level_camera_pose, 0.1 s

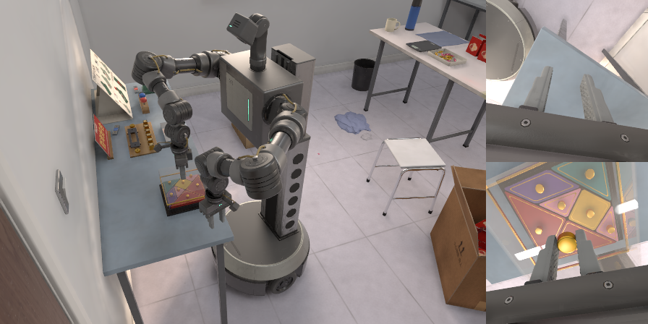R -243 974 1118, 0 100 0, -22 0 98, 23. L -94 1009 893, -1 100 0, -76 0 -64, 37. Base. Camera 1096, 0 63 78, 100 0 0
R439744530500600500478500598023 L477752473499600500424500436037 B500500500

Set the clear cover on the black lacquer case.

R439744530500600500478500598000
